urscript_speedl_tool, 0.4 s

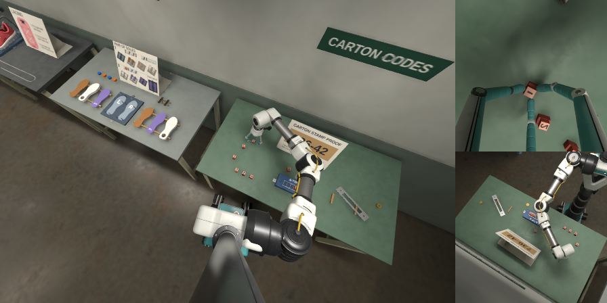R 186 1094 529, 0 100 0, -39 0 -92, 25, tips 0 -20 199, 16 9 199, -16 9 199. Base. Camera 1121, 0 93 38, 100 0 0

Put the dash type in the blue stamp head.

speedl(in_tool([0.000, 0.000, 0.000, 0.00, 0.00, 0.00]), a=5)
rq_move(245)
set_thumb([0.000, 0.003, -0.003])
set_index([-0.007, -0.004, -0.003])
set_middle([0.010, -0.003, -0.003])
set_base([0.000, 0.000, 0.000])
